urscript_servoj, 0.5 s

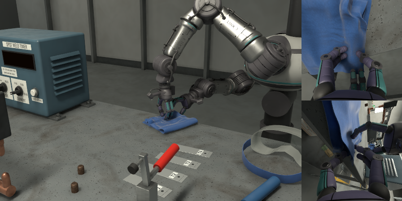R joints 42 -8 108 82 -150 -30 14, 301 238 873, 30 90 -31, 18 27 95, 17, tips 0 -14 96, 8 14 96, -8 14 97. L joints 132 -6 -29 111 47 -35 99, 307 280 874, 0 0 -100, 91 -41 1, 15, tips 0 13 96, 8 -13 96, -8 -13 96. Torso joints 289. Camera -191 1132 1272, 51 -79 -33, -84 -54 -2
servoj([0.7372, -0.1352, 1.8832, 1.4344, -2.6225, -0.5224, 0.2390]) # right
rq_move(203) # right
set_thumb([0.000, -0.014, 0.096]) # right
set_index([0.008, 0.014, 0.096]) # right
set_middle([-0.008, 0.014, 0.097]) # right
servoj([2.3115, -0.1066, -0.5017, 1.9446, 0.8150, -0.6182, 1.7238]) # left
rq_move(209) # left
set_thumb([0.000, 0.013, 0.096]) # left
set_index([0.008, -0.013, 0.096]) # left
set_middle([-0.008, -0.013, 0.096]) # left
set_torso([0.289])

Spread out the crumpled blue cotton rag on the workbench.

servoj([0.7149, -0.0220, 1.8772, 1.5666, -2.6014, -0.5064, 0.2382]) # right
rq_move(206) # right
set_middle([-0.008, 0.014, 0.096]) # right
servoj([2.3065, -0.1060, -0.5012, 1.9413, 0.8151, -0.6184, 1.7253]) # left
rq_move(200) # left
set_thumb([0.000, 0.016, 0.096]) # left
set_index([0.008, -0.014, 0.097]) # left
set_middle([-0.008, -0.013, 0.097]) # left
